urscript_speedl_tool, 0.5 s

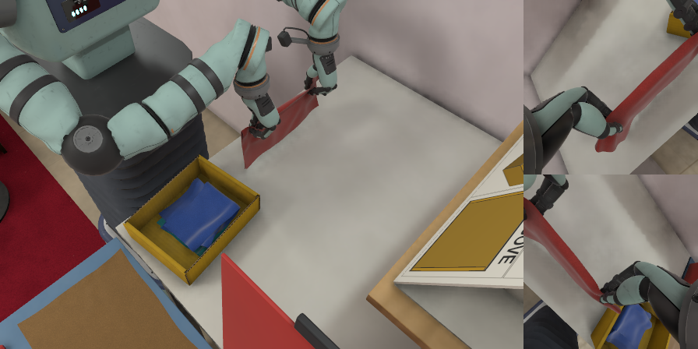R -20 638 579, -34 89 31, 65 46 -60, 0, tips 13 34 106, 20 43 106, 3 42 105. L 103 655 700, -31 89 34, -60 -46 65, 0, tips 11 -29 105, 15 -40 104, 2 -38 105. Base. Camera 780, -1 81 58, 100 1 0

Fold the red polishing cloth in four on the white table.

speedl(in_tool([0.001, -0.023, 0.016, 0.07, 0.00, 0.00]), a=5) # right
rq_move(254) # right
set_thumb([0.000, 0.000, 0.000]) # right
set_index([0.000, 0.000, 0.000]) # right
set_middle([0.000, 0.000, 0.000]) # right
speedl(in_tool([0.001, 0.022, 0.014, -0.07, -0.01, -0.01]), a=5) # left
rq_move(255) # left
set_thumb([0.000, 0.000, 0.000]) # left
set_index([0.000, 0.000, 0.000]) # left
set_middle([0.000, 0.000, 0.000]) # left
set_base([0.000, 0.000, 0.000])
